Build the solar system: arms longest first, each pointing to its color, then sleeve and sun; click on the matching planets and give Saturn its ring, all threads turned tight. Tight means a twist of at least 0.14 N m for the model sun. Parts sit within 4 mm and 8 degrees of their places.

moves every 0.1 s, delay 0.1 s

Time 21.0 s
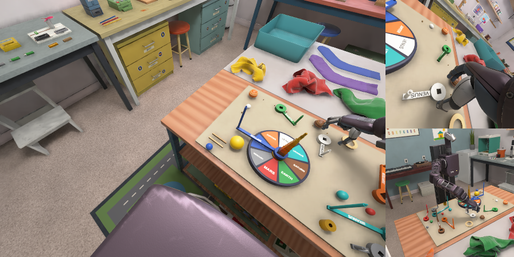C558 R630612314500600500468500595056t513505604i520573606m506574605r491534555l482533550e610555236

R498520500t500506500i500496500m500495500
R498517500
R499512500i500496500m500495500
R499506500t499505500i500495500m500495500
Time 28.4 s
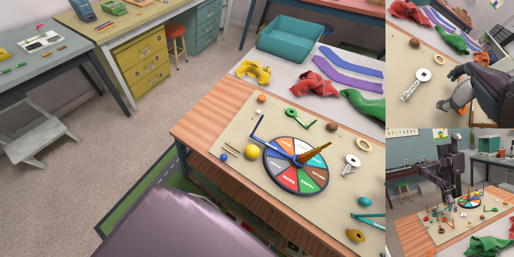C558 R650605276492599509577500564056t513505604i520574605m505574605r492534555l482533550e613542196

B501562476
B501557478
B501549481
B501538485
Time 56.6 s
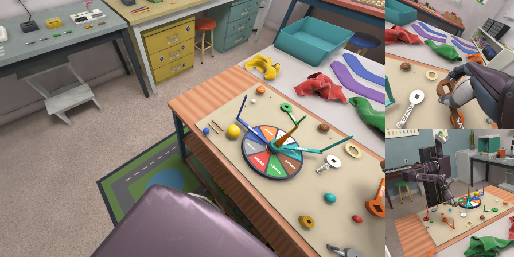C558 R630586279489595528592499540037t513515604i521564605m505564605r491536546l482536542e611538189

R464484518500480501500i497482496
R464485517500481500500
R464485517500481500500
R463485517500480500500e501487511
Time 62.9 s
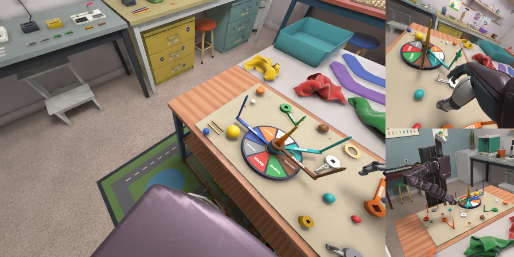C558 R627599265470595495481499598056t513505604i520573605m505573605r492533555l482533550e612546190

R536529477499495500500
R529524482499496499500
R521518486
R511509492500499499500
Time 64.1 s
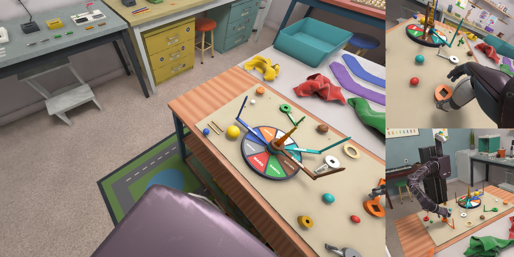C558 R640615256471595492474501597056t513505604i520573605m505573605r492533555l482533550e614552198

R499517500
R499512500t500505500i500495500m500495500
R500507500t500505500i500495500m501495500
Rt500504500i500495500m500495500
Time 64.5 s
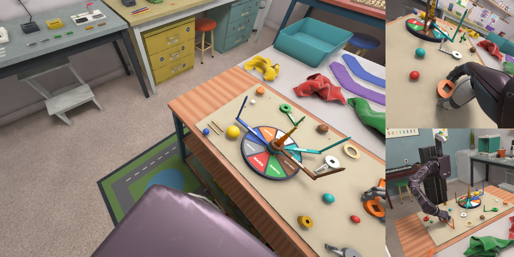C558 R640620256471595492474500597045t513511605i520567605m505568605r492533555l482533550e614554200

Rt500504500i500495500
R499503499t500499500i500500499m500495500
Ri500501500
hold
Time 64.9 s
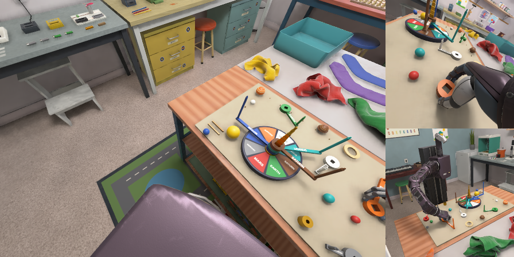C558 R640620256471596493474500597043t513511605i520566605m506567605r492533555l482533550e614555200

Rm499500500
Rt501519497i499491499m499492498r500501499
Rt503536489i498482496m499483495r500500498l500500498
Rt505545480i498475493m499476492r500500497l501500498
hold
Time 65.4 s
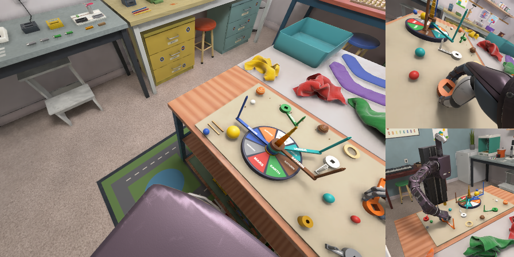C558 R640620256471596493474500597038t512516604i520565605m506566604r492534554l482533549e614555200

Rt505543480i497473492m499475492r500500498l501501498
Rr500500498
R499497499r500500498l500500498
R498486500
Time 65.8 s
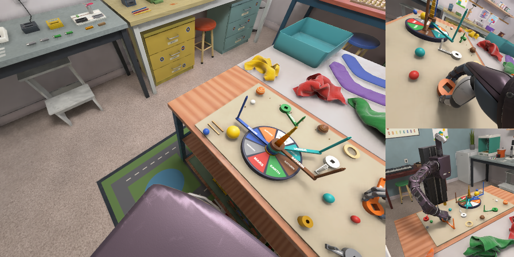C558 R640620256471596492474500597037t512516604i520565605m506565604r492533551l482534546e614554199

R493471504500499500500t505542481i498475493m499478492r500500498l500500498e501483491
R485458509500497500500t504535487i498480495m499482494r500500498
R476453514500495500500r500501498l500501498
R471453518500494500500t505539484i497478494m498479493
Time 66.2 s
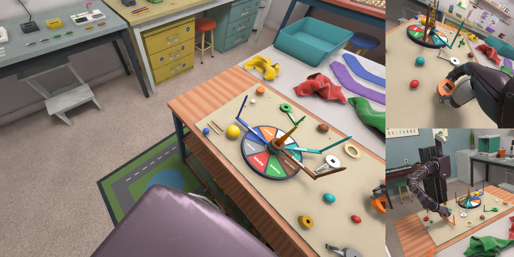C558 R637606258472596491472500596037t512515605i521564605m506565605r492533549l482534544e613547195

R467456523500493500500t506543480i497475493m499477492
R464460525500492500500t506545478i497474492m499476491r500501499l500501499
R462464528500491501500e501483511
R461466529500490501500
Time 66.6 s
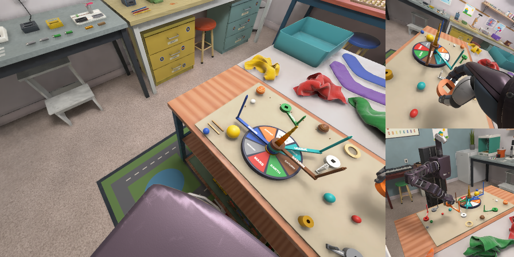C558 R623589267473596488462501593036t513515605i520564605m504564605r492535547l482535543e613541196

R460468531500489500500t504542481i498476493m500479492r499501500
R458472531500488500500t503535487i498480495m501482494r499501499
R456477532500487501500t502533488i498481495m501483495
R454481533500486501500r500501500
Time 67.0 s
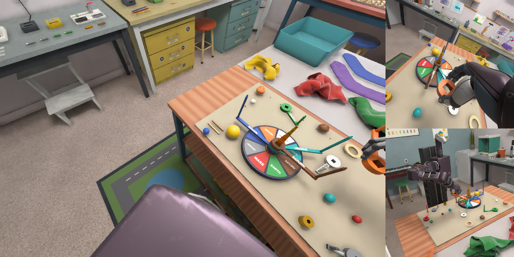C558 R607576279475596484448501585037t513515605i520564605m504564605r491536547l482535543e614535206

R452487534500485500500e498486540
R451493535500484500500e495486543
R452498534501483500500
R454504532501483501500
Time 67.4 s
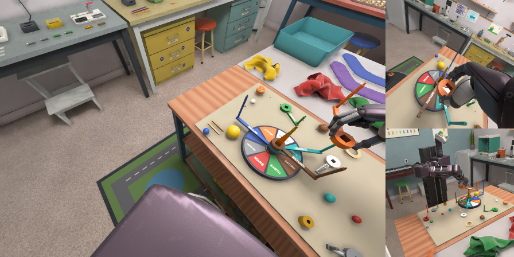C558 R589571293479595479431501572037t513515604i520564605m505565605r491536547l482535543e613531224

R461507526500485501500
R470507519500489500500
R482504511501494500500
R491502504501497500500e497497507
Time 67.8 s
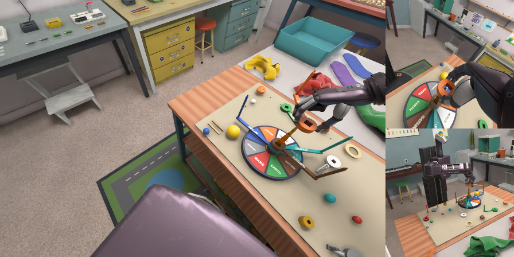C558 R575573302483595475418501558037t513515604i520564605m505565605r491536547l482535543e609532237

hold
hold
hold
R501505500501498499500
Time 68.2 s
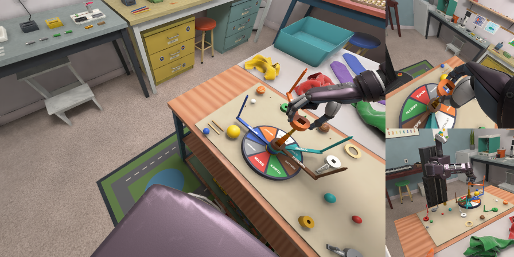C558 R574573303483595475417500556037t513515604i520564605m505565605r491536547l482535543e609531237

R502511499502497498500
R501522499
R499532499500499499500
R499539499e501514503
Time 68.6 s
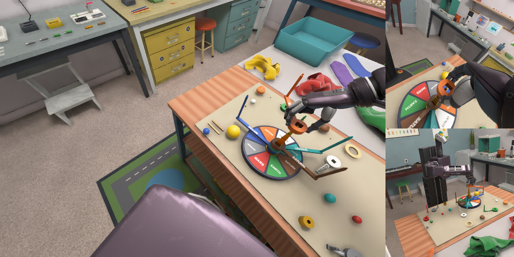C558 R575581303486596476416501554037t513515604i520564605m505565605r491536547l482535543e610535238

R499540500
R499535500
R498529500
R498520500
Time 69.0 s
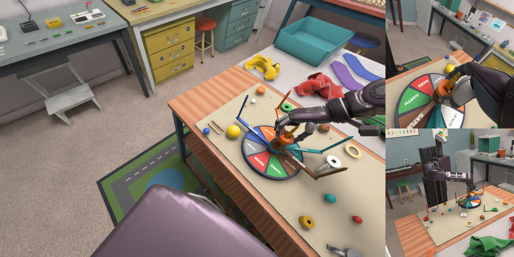C558 R575595303486596476416501554037t513515604i520564605m505565605r491536547l482535543e610542239

R499516500
R499513500
R499512500
R499507500
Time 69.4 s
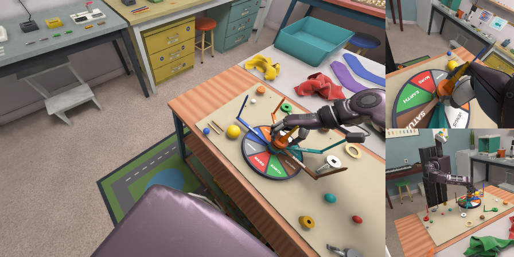C558 R575601303486596476416501554037t513515604i520564605m505565605r491536547l482535543e610545239

hold
Rt502535487i497480495m500482494
hold
Rt502537485i498479494m500481493
Rt501520495i499489498m500490497
Rt501500500i501500500m500500501
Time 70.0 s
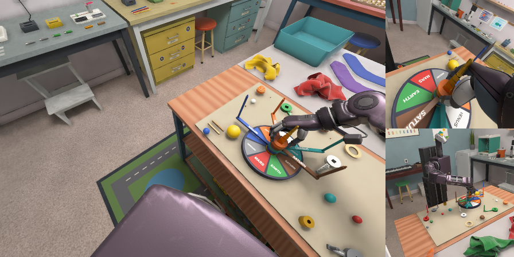C558 R575601303486596476416501554037t512515604i520564605m505565605r491536547l482535543e610545239

Rt500498500i500502500m500502500
Rt500497500i500504500m500504500
Rt500490500i499510500m500510500r500500501l500500501
R499501500m500509500r500500503l501497503
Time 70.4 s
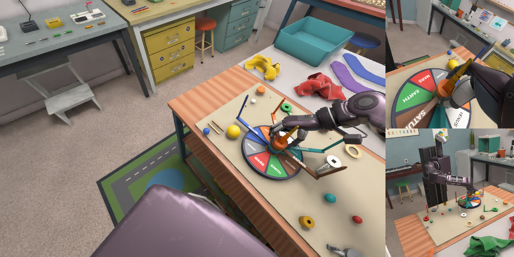C558 R575602303486596476416501554044t513511604i521567605m505568605r491536547l482535543e610545239

Rt500495500i499503500m500503500r500498504l500499503
Rt500501500m500498500r500498506l501498503
R499496500t500501500i500499500m500499500l500500504
R500487501r500499504
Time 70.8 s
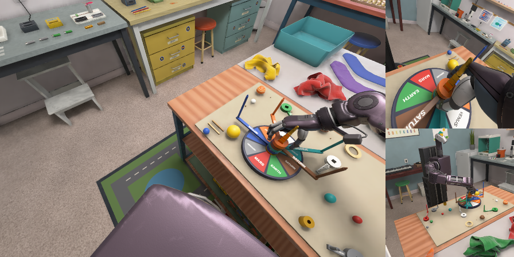C558 R575602303486596476416501554055t513505605i520573605m505573605r492534552l482533546e610545239

R505479504500502500500r500500502l500500503e500485498
R514476509500505500500
R523477510500508500500
R530479506501510500500
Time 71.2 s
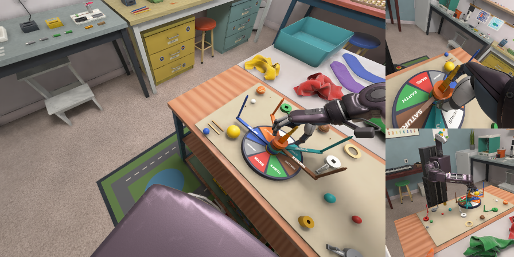C558 R579594305485596477418501557056t513505605i520573605m505574605r492534555l482533550e610541239

R534481494501510500500
R536483480500510499500e508490471
R535486468500509499500e509489462
R534489462500508500500
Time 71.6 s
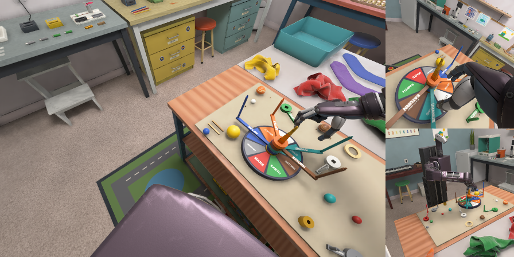C558 R593586301482596480427501568056t513505605i520573605m505574605r492534555l482533550e613537229

R532495460500507500500
R532502461500507500500
R528508467500506500500
R522512476499505500500
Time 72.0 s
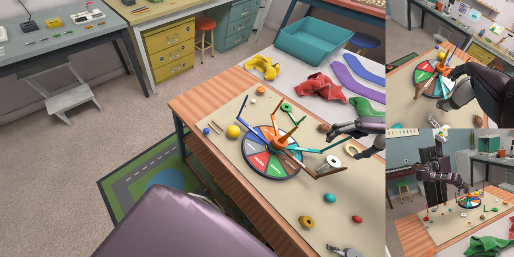C558 R606584286480596483435500576056t513505605i520573605m505574605r492534555l482533550e615539213

R513511487
R505506495
hold
hold
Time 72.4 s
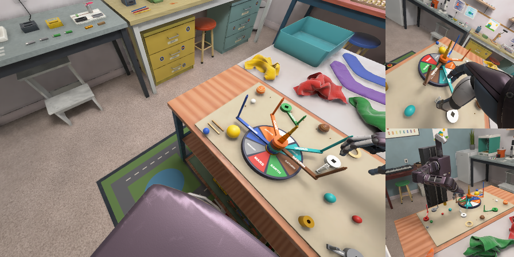C558 R611587281479596482437500578056t513505605i520573605m505574605r492534555l482533550e615540210

B500500499
B500500491
B500499475
B499499458
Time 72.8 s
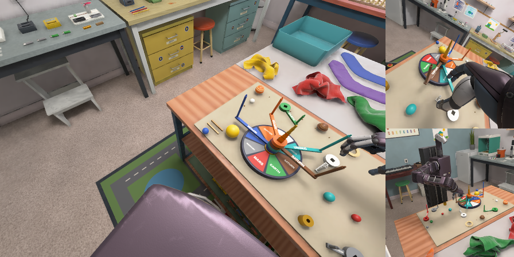C558 R611587281479596482437501578056t513505605i520573605m505574605r492534555l482533550e615540210

B499499444
B499498436
B499498432
B499498434
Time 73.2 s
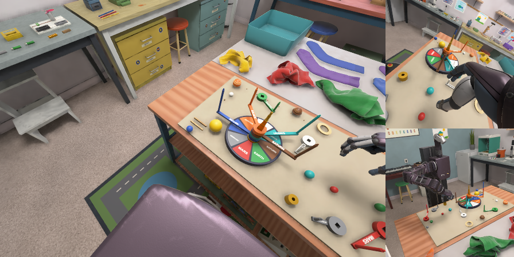C558 R611587281479596482437501578056t513505605i520573605m505574605r492534555l482533550e615540211

B499499440
B499499453
B499499469
B500499487
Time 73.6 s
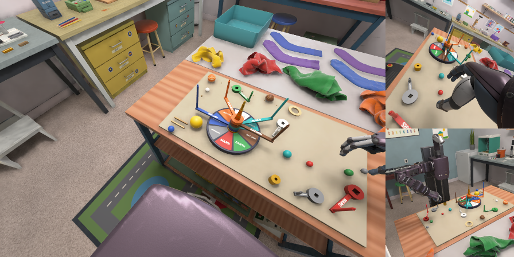C558 R611587281479596483437500578056t513505605i520573605m505574605r492534555l482533550e615540211

hold
hold
hold
hold
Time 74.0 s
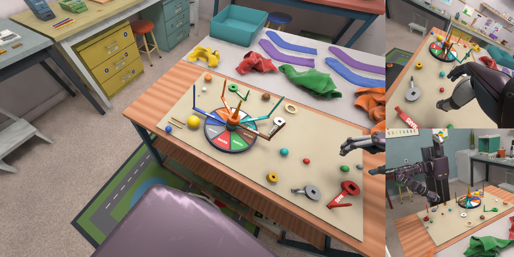C558 R611587281479596482437501578056t513505605i520573605m505574605r492534555l482533550e615540211

hold
R505507497500501500500
R511515493500503500500
R520525487500506500500
R526532483501507500500
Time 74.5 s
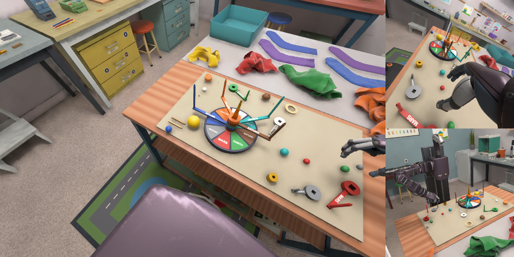C558 R615591279478596483439500579056t513505605i520573605m505574605r492534555l482533550e615543209

R530536482501508499500
R529536482500507499500
R523529486500506499500
R516520490500504499500
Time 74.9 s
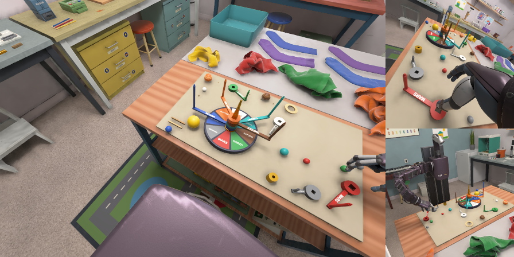C558 R626605272477596486448500585056t513505605i520573605m505574605r492534555l482533550e615549207

R509511494500503499500
hold
hold
hold
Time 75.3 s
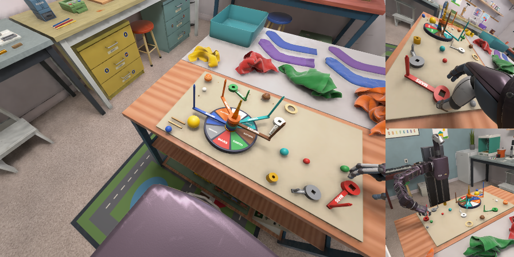C558 R630609270477596487451500587056t513505605i520573605m505574605r492534555l482533550e615551207

R498507501500499500500
R498514501e500501505
R498520501500499500500
R499520501t500505500i500495500m500495500
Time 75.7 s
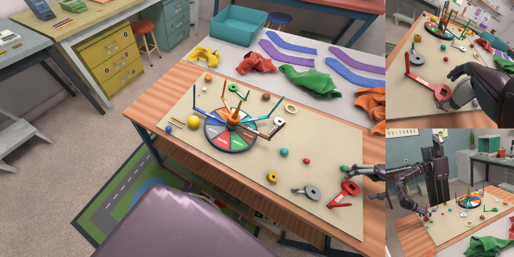C558 R630613270477596486450500586056t513505605i520573605m505574605r492534555l482533550e615552209

R499517501
R499512500m500495500
R498507500t500504500i500495500m500495500
Rt500504500i500495500m500495500
